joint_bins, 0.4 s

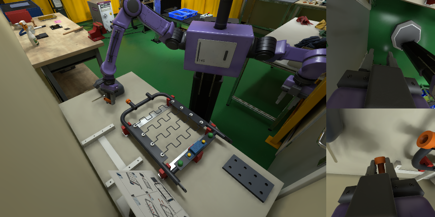R joints 155 40 -34 105 1 -20 143, 428 -553 91, 31 -3 -95, 9 100 0, 28. L joints 147 96 52 134 -29 -137 63, 340 351 250, 0 0 -100, -50 -87 0, 40. Torso joints 756. Base. Camera 979 -17 750, -65 -22 -73, -31 95 -2

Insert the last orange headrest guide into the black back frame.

121 90 129 154 104 86 121 0 128 128 128 128 127 128 128 108 129 128 128 128
